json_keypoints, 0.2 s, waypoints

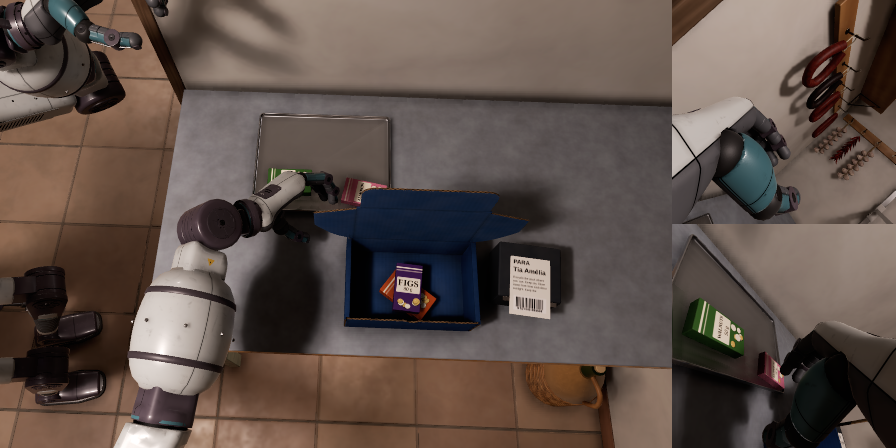R 878 -6 84, 51 -21 -83, 65 73 22, 71, tips 22 12 153, 30 103 154, 6 104 154. L 682 181 464, 78 -63 -3, -62 -76 -21, 40, tips 21 -28 153, 30 -88 154, 6 -88 154. Base. Camera 833 -385 1044, 8 34 -94, 98 -21 1
{"right": {"points": [816.4, 19.3, 183.7, 848.7, -38.6, 73.9, 907.4, 27.5, 93.6], "thumb": [21.7, 12.3, 153.4], "index": [30.3, 103.0, 154.3], "middle": [6.0, 103.6, 154.5]}, "left": {"points": [588.7, 255.8, 468.4, 663.5, 157.8, 458.0, 700.6, 203.3, 470.9], "thumb": [21.2, -27.8, 153.2], "index": [29.6, -88.2, 154.4], "middle": [6.0, -88.5, 154.3]}, "base": [0.0, 0.0, 0.000]}

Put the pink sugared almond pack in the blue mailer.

{"right": {"points": [888.7, 70.3, 160.6, 939.9, -3.3, 68.8, 987.6, 73.3, 79.0], "thumb": [21.7, 12.0, 153.4], "index": [30.2, 103.0, 154.3], "middle": [6.1, 103.3, 154.8]}, "left": {"points": [588.8, 256.7, 468.2, 663.3, 158.5, 457.2, 700.6, 203.7, 469.7], "thumb": [21.2, -27.6, 153.2], "index": [29.6, -88.6, 154.6], "middle": [6.1, -88.6, 154.2]}, "base": [-0.2, 0.3, 0.000]}
